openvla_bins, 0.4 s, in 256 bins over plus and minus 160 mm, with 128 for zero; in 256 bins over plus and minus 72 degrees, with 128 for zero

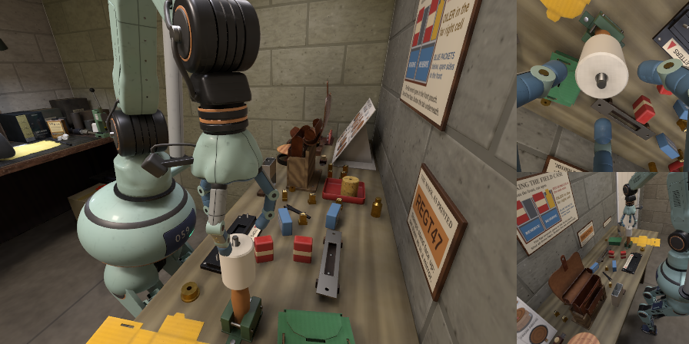R -36 83 354, 4 92 39, 19 -39 90, 67, tips 0 -42 146, 36 21 146, -36 21 146. Base. Camera 430, -3 -92 -40

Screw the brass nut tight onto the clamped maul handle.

86 104 142 128 129 129 90 128 131 128 125 126 128 132 126 128 128 128 128
